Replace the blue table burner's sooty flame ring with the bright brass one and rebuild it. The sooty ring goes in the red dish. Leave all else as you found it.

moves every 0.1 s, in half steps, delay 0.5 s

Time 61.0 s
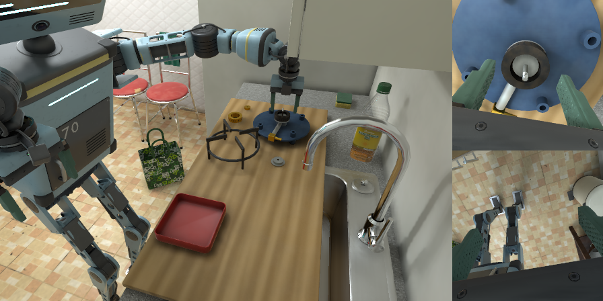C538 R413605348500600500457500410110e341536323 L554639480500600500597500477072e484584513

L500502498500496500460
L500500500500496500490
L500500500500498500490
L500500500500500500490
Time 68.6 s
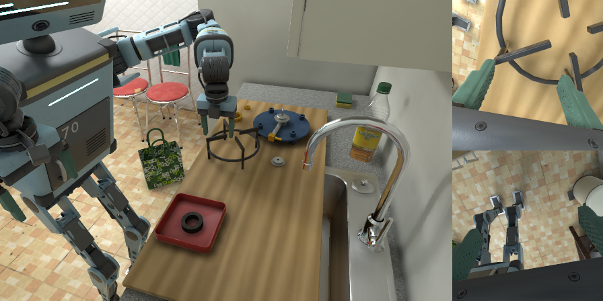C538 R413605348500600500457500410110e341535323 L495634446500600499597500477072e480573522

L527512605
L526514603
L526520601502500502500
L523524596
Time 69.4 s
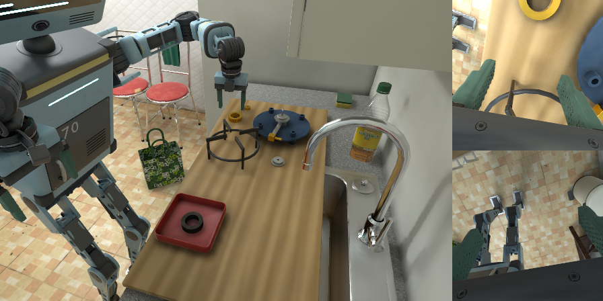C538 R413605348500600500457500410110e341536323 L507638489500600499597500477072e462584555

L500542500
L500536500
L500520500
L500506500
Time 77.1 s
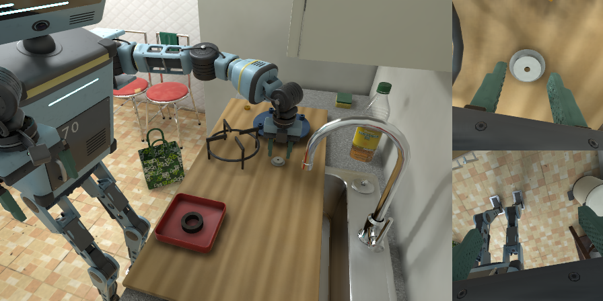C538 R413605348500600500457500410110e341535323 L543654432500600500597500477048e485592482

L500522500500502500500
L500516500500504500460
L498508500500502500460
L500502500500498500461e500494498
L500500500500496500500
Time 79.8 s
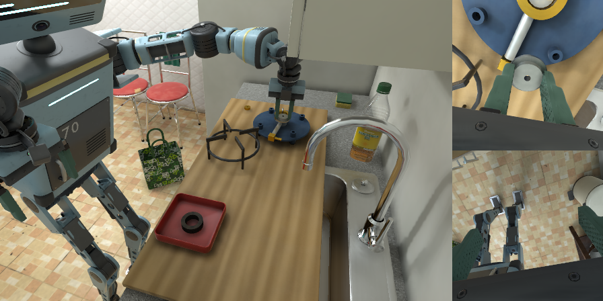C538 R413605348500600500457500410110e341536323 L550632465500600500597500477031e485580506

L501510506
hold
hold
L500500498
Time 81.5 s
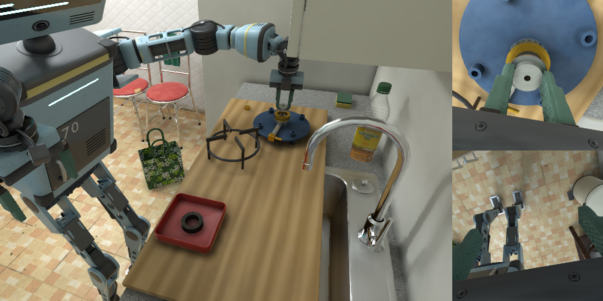C538 R413605348500600500457500410110e341536323 L553635481500600500597500477031e484582514

L500500500
hold
hold
hold
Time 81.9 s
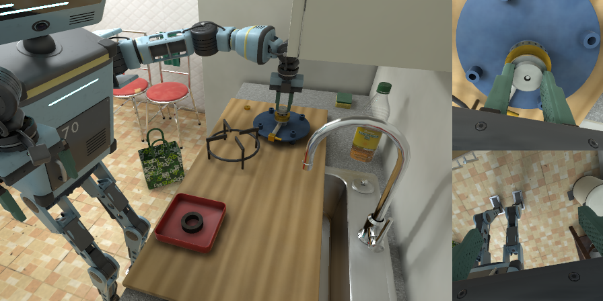C538 R413604348500600500457500410110e341535323 L553637481500600500597500477031e484583514

hold
hold
hold
L502502500
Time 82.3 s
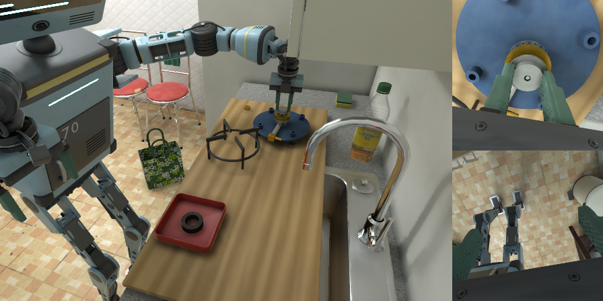C538 R413605348500600500457500410110e341536323 L554637481500600500597500477031e484583514

L502504500
L500506500
L500510498
L500512500
L500510500500500500517
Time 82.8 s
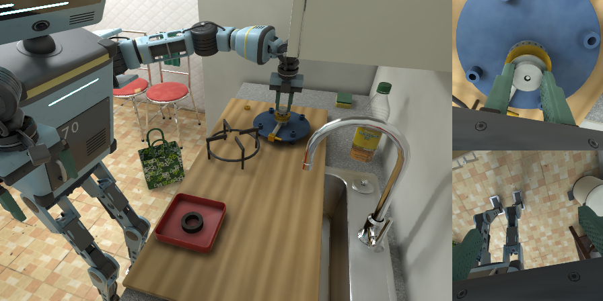C538 R413605348500600500457500410110e341536323 L554637481500600500597500477031e484583514

L500506500
hold
hold
hold
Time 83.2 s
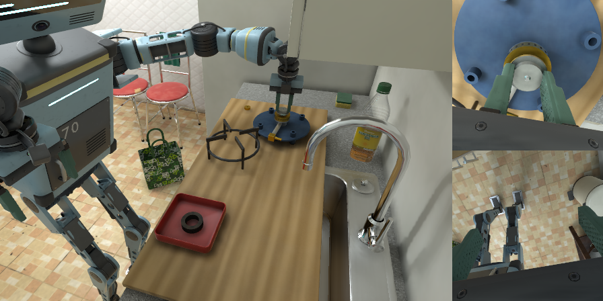C538 R413605348500600500457500410110e341536323 L554639481500600500597500477031e484584514

hold
L500488500
L500474500
L502466498
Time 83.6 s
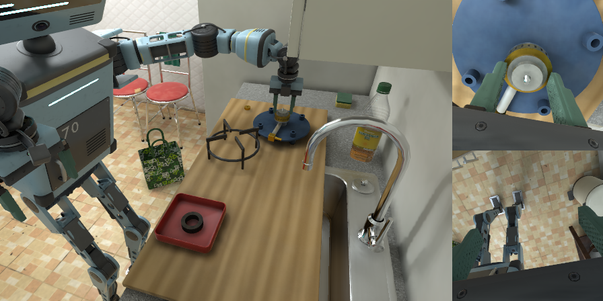C538 R413605348500600500457500410110e341536323 L554640481500600500597500477048e484584514

L500468500500498500489
L493474511500486500500
L483482525500466500500
L470490545500438500500
L460496560500416500500
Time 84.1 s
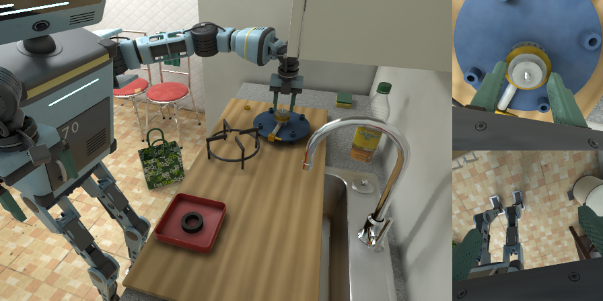C538 R413605348500600500457500410110e341536323 L554636481500600500597500477048e484582514

L455504567500408500500
L453510567502404500500e465498580
L453516565502404500500
L454520565500404498500
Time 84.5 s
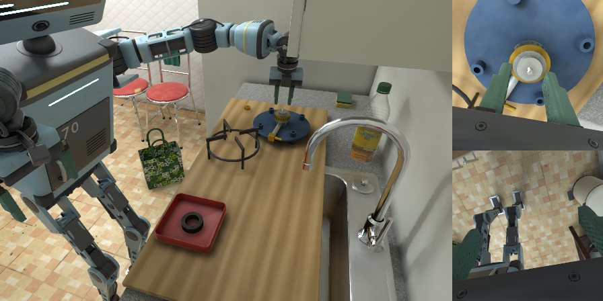C538 R413605348500600500457500410110e341536323 L551631484500600500600500496037e481580522

L455528567500402498500
L453532567502402500500
L453538567502404500500
L456542563500408500500
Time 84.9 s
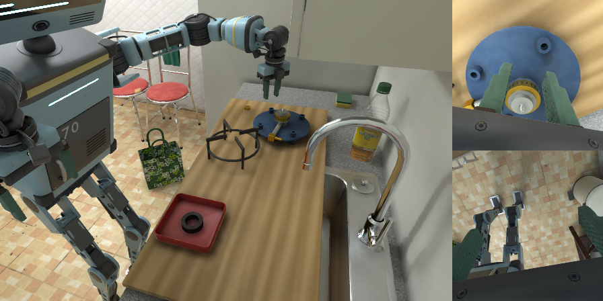C538 R413605348500600500457500410110e341536323 L540633500500600500573500568037e473580540

L464550547500430500500
L478554531500454500500
L490550516500478500500
L497542505e502500500
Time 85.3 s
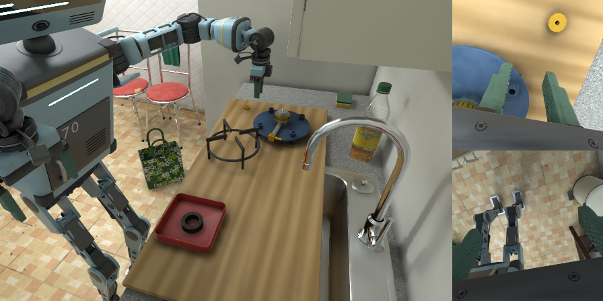C538 R413605348500600500457500410110e341536323 L530640515500600500509500600037e463585555

L500524500e502496498
L502506500500500500500
hold
hold
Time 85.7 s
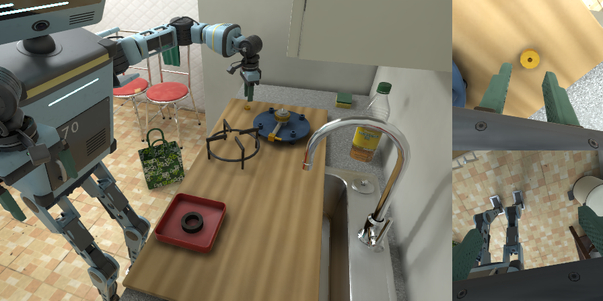C538 R413605348500600500457500410110e341536323 L524651523500600499471501596037e457589561

L499514496
L499526494
L499526496502504500500
L500518500502506500463
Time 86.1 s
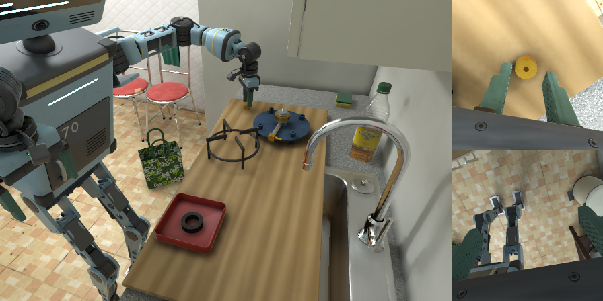C538 R413605348500600500457500410110e341535323 L524655523500600499471500596037e458589560

L500510500500502500500
L500502500500496500500
L500500500
hold
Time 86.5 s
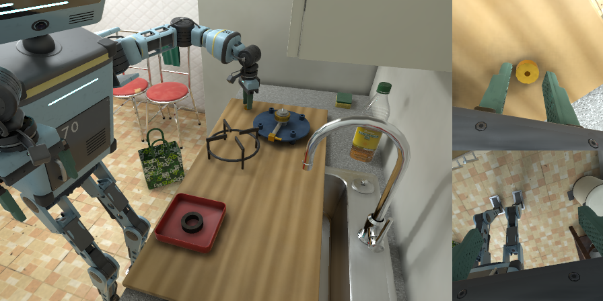C538 R413605348500600500457500410110e341535323 L524659522500600500472500596037e458590560

hold
hold
hold
L500488500
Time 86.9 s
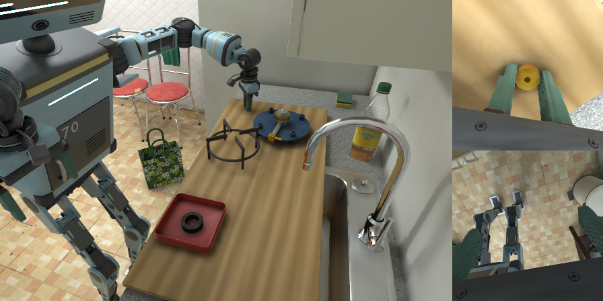C538 R413605348500600500457500410110e341535323 L524660522500600500472500596026e458590559

L500474500
L500458500
L502444498500496500500
L508436487500484500500
L518436473500466500500
L536442451500436500500
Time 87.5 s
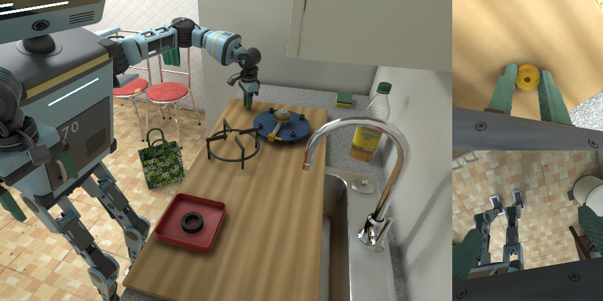C538 R413605348500600500457500410110e341535323 L524657522500600500472500596026e458589560

L551450428500410498500e554464438
L557460417502398498500
L559466417502394498500
L558478421502396498500
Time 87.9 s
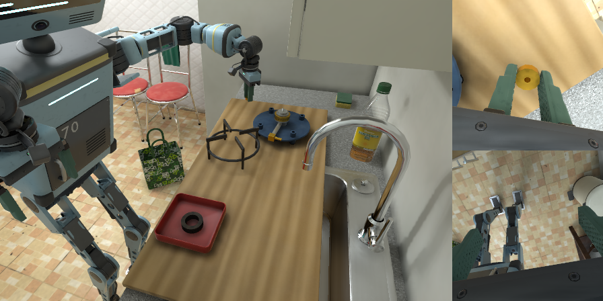C538 R413604348500600500457500410110e341535323 L526644519500600500459500591026e459587558

L556482422502396498500
L555488420500394498500e543484399
L554494422500398498500
L540500442502424498500
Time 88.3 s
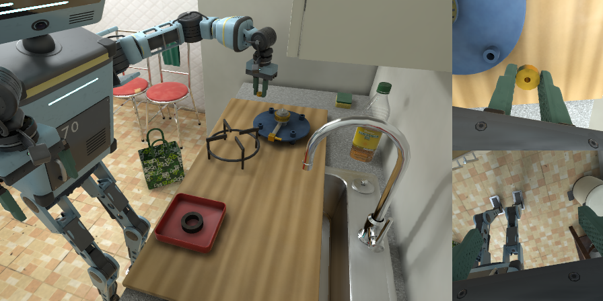C538 R413605348500600500457500410110e341535323 L539634500500600500405500531026e472580542

L525504464502452498500
L512508486500476498500
L504508497
L500506502
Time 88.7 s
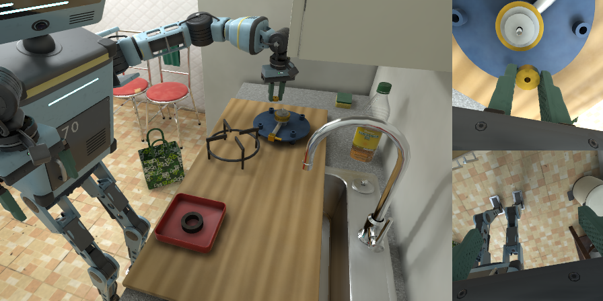C538 R413605348500600500457500410110e341535323 L550632485499600500407499464026e481577520

hold
hold
hold
hold
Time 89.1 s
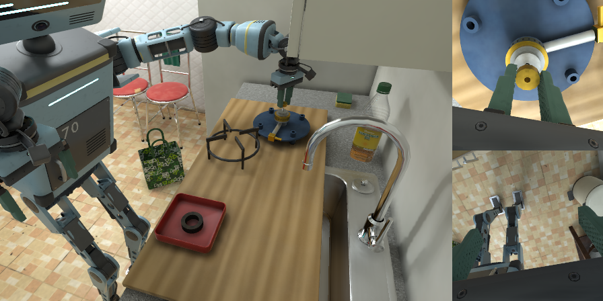C538 R413605348500600500457500410110e341535323 L553633480500600500417500444026e483579513

hold
L498504500
L498508500
L500510500
L500510500
L500512500
L500512500
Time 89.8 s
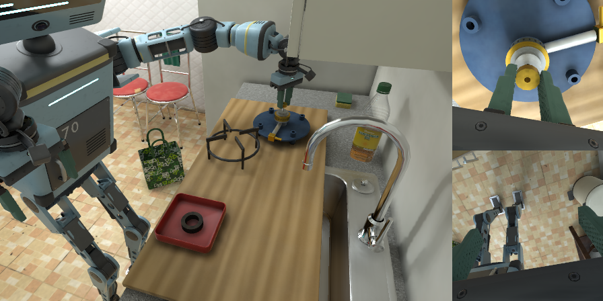C538 R413605348500600500457500410110e341535323 L553634480500600500417500444026e483579513

L500508500
hold
hold
L498500500500534502500
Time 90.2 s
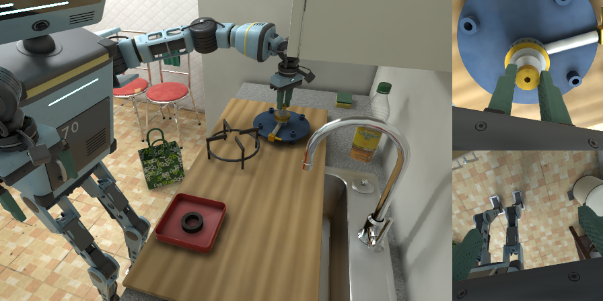C538 R413605348500600500457500410110e341535323 L553636480500600500417500444026e483580514

L498500500500568502500
L498500500498592502500
L498500500498604502500
L498500500498610502500
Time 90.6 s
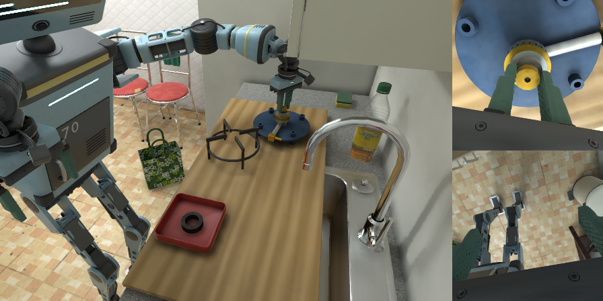C538 R413605348500600500457500410110e341535323 L553637480500600500417500444026e484580514

L500502500501610504500
L500502500501610504500
L500502500500610502500
L500502500500612502500
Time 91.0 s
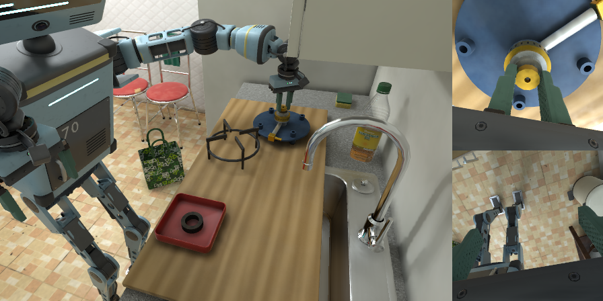C538 R413605348500600500457500410110e341535323 L553637480501600500400501495026e484581514

L500502500499610504500
L500502500499610504500
L500502500500612502500
L500502500500610500500e499496504
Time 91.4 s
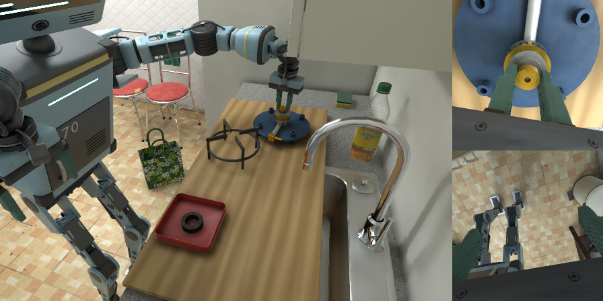C538 R413605348500600500457500410110e341535323 L553637480500600500429500570026e484582514

L500502500498610502500
L500502500498610502500
L500502500498612502500
L500502500498612502500
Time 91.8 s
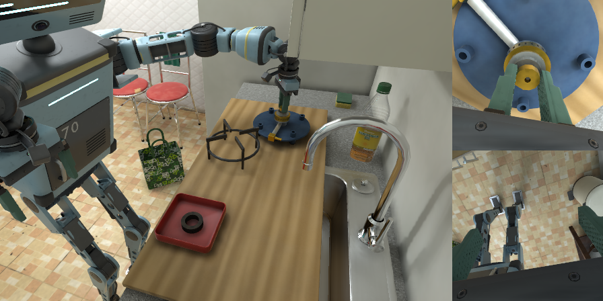C538 R413605348500600500457500410110e341535323 L553637481500600500515500599026e484584514

L500502500498610502500
L500502500499610504500
L500502500499610504500
L498502500498610502500
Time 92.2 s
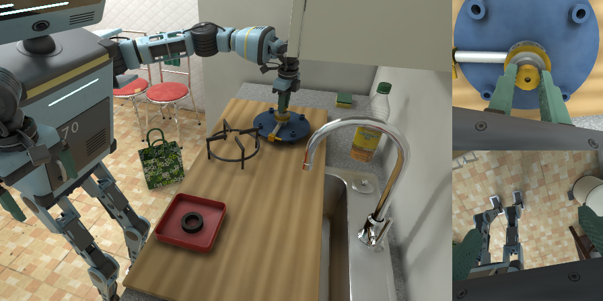C538 R413605348500600500457500410110e341536323 L553637481500600500583499555026e484583514

L498500500498610502500
L498500500501610504500
L498500500501610504500e501496494
L498500500500610502500
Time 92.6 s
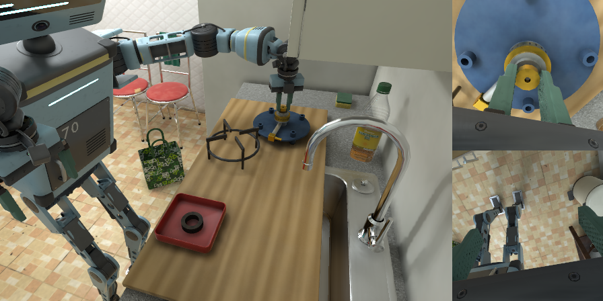C538 R413605348500600500457500410110e341536323 L553638481500600500599500486026e484584515

L498500500500610502500
L498500500501598504500
L498502500501580504511
L498502500500546502500
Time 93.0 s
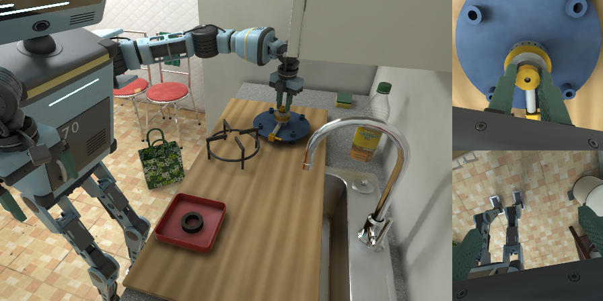C538 R413605348500600500457500410110e341536323 L554638481501600500556499417026e484585515

L500500500500516500500
hold
hold
hold
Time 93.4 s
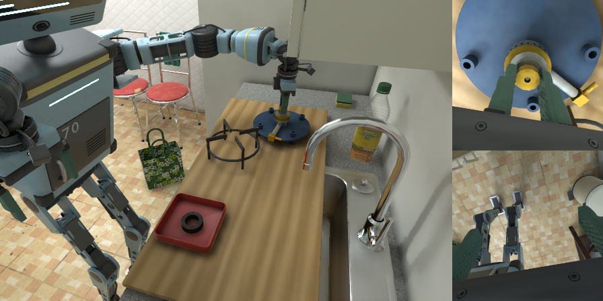C538 R413605348500600500457500410110e341536323 L554638480500600500483500401026e484585515

L500500500500458500500
L500500500500416498500
L500500500502398498500
L500500500502392498500
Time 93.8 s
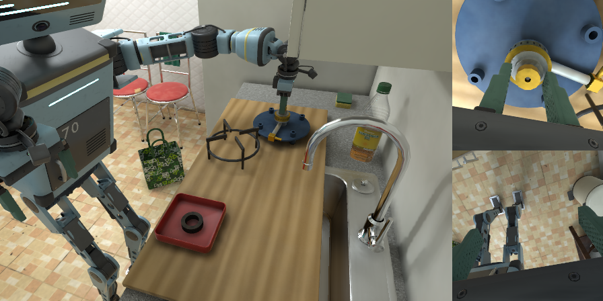C538 R413605348500600500457500410110e341536323 L553638481500600500470500405037e484585515

L500500500500390498500
L500500500500390498500e502492498
L500500500502390500500
L500500500502390498500
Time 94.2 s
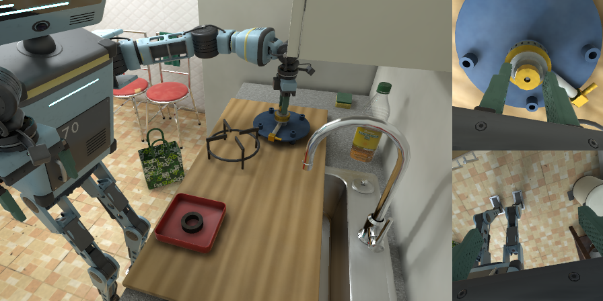C538 R413605348500600500457500410110e341536323 L553638480500600500530500405037e484585515

L500502500500388498500
L500500500500388498500
L500500500502390498500
L500500500502390498500
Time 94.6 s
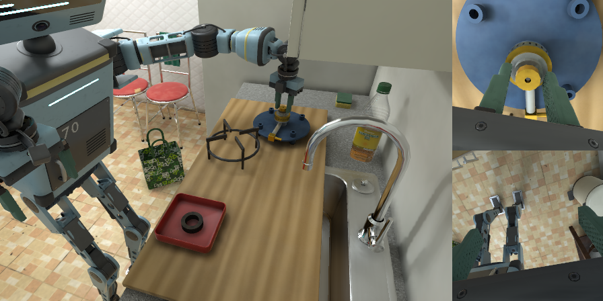C538 R413604348500600500457500410110e341535323 L553637481500600500586500449037e484584514

L500500500500390498500
L500500500500390498500e500492500
L500500500502390500500
L500498498502390500500
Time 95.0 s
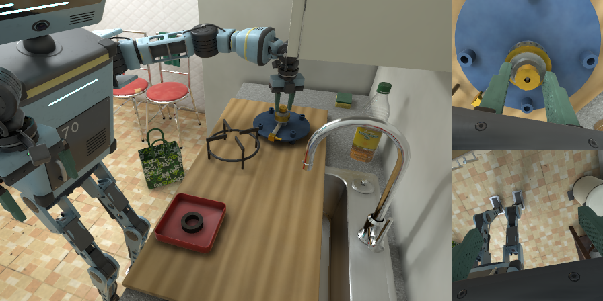C538 R413605348500600500457500410110e341535323 L553638481500600500592500540037e484584514

L500500498502390498500
L500502500502390498500
L500500502500390498500
L500500500500390498500
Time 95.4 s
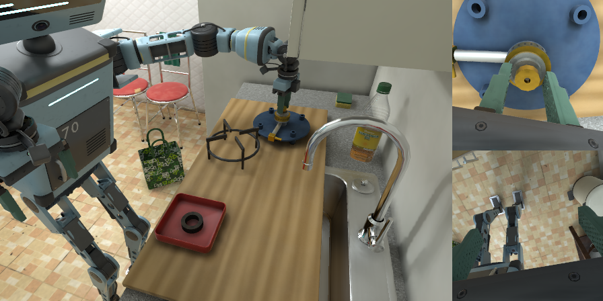C538 R413604348500600500457500410110e341535323 L553638481500600500542500591037e484583514

L500500500502390498500
L500500498502390498500e500490498
L500500500502390498500
L500498500500390500500
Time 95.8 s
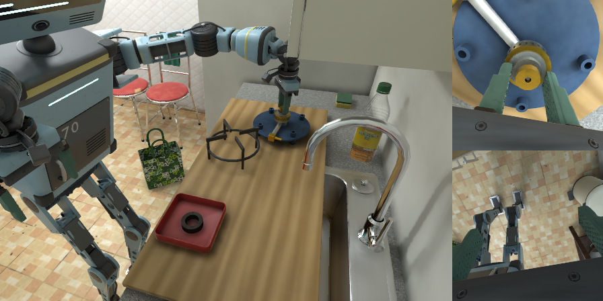C538 R413605348500600500457500410110e341535323 L553638481500600500452500588037e484583514

L500500500500390500500
L500502500502392498500
L500500500502398498500
L500500502500410500464
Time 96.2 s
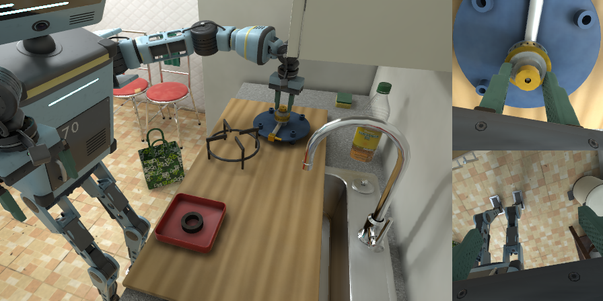C538 R413605348500600500457500410110e341536323 L553638480500600500406500533037e484582514

L500500500500442500500
L500500500500476500500
L500500500500494500500
L500500500500498500500
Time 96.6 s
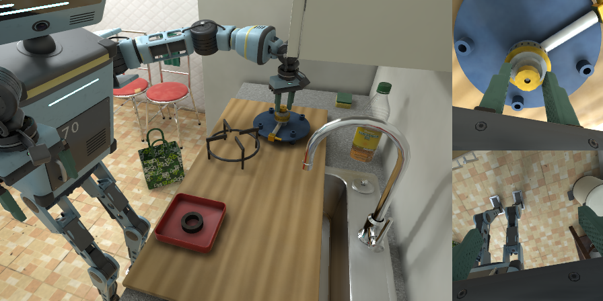C538 R413605348500600500457500410110e341536323 L554638480500600500415500447036e484581514

hold
hold
L500500500500542500500
L500500500500584500500
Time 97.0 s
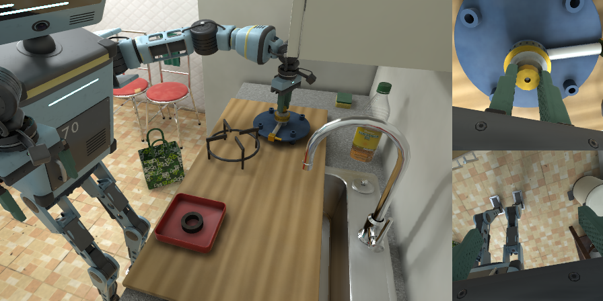C538 R413605348500600500457500410110e341536323 L553638481500600500426500432024e484581514

L500500500498604502500
L500500500498608502500e500498498
L500500500498610502500
L500500500498610502500
L500500500498612502500
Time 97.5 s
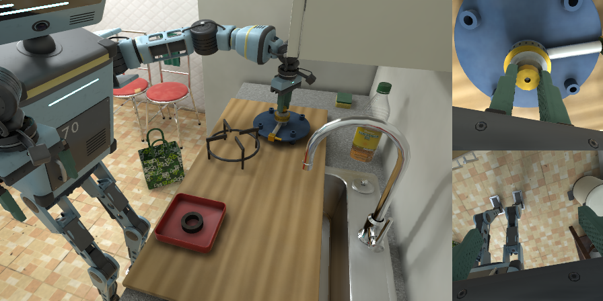C538 R413605348500600500457500410110e341536323 L553638480500600500414500449024e484582514

L500500500500610502500
L500500500501610504500
L500500500501612504500
L500500500500610502500
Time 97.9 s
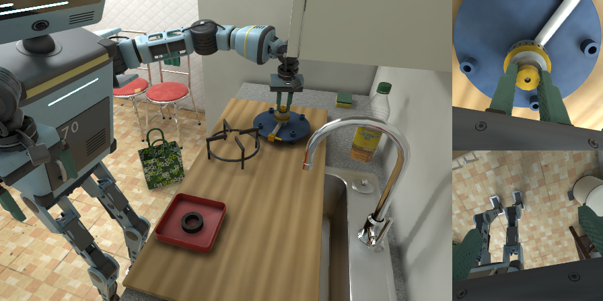C538 R413605348500600500457500410110e341535323 L553638480501600500408501538024e484582514

L500500500500610502500
L500500500500610502500
L500500500499610504500
L500500500499610504500
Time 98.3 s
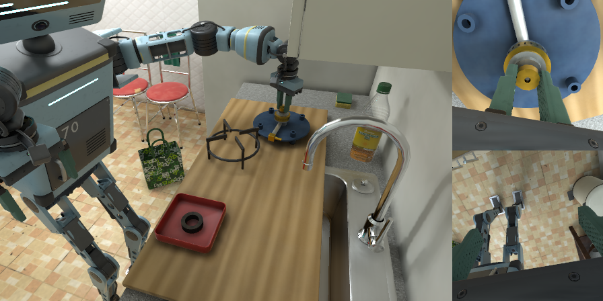C538 R413605348500600500457500410110e341535323 L553638480500600500457500590024e484583514

L500500500498612502500
L500500500498612502500e500496500
L500500500498612502500
L500500500498610502500
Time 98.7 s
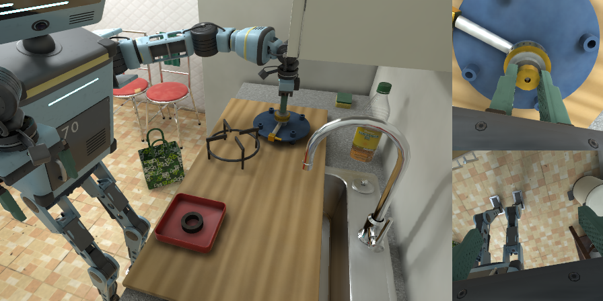C538 R413605348500600500457500410110e341535323 L553638481500600500546500589024e484584514

L500500500499610504500
L500500500499610504500
L500500500499610504500
L500500500499610504500
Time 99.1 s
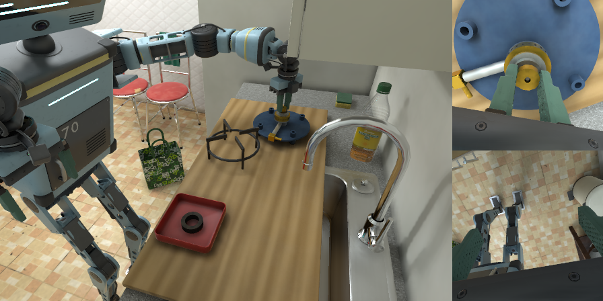C538 R413605348500600500457500410110e341536323 L553638481501600500597499524024e484584515

L500500500500610502500
L500500500500610502500
L500500500500610502500
L500500500501606504500
